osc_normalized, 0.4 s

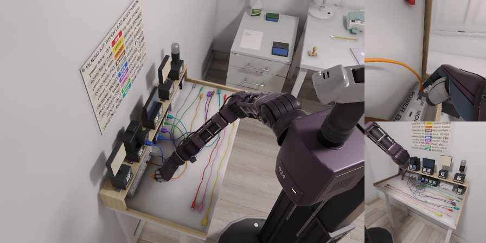R 420 -366 844, 66 -42 -62, 53 85 -1, 1, tips 13 29 104, 13 49 105, 6 37 58, -8 34 52, -16 31 48. Base. Camera 556 292 2048, -22 -58 -78, -93 36 0

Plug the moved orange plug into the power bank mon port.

[0.040, -0.149, 0.020, 0.000, 0.004, -0.150, 0.99, 0.000, 0.000, 0.000, 0.000, 0.000, 0.000, 0.000, 0.000, 0.000, 0.000, 0.000, 0.000, 0.000, 0.000, 0.000, 0.000, 0.000, 0.000]
